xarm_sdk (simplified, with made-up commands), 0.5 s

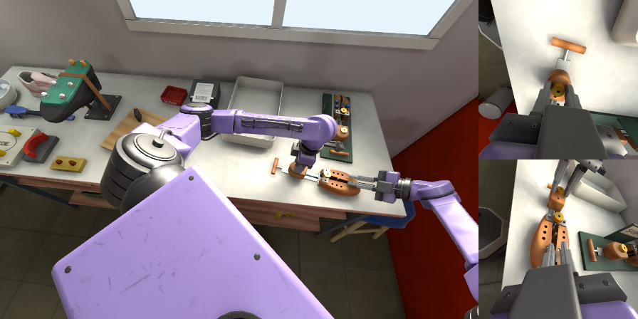R 568 -12 57, -24 80 -55, 63 56 54, 13. L 468 151 62, 0 0 -100, 82 57 0, 30. Base. Head 48 61. Camera 90 48 701, 32 36 -88, 75 -66 0
right.set_servo_cartesian([567.5, -12.1, 57.5, 135.2, -39.6, 164.1])
right.set_gripper_position(118)
left.set_servo_cartesian([467.6, 151.0, 61.5, 180.0, 0.0, 124.7])
left.set_gripper_position(270)
base.move(0.0, 0.0, 0.0)
head.move(48.4, 61.3)

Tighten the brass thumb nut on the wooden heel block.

right.set_servo_cartesian([566.5, -12.0, 48.5, 136.3, -39.3, 163.7])
right.set_gripper_position(126)
left.set_servo_cartesian([468.9, 151.2, 60.3, 179.7, -0.2, 197.9])
head.move(48.3, 61.3)
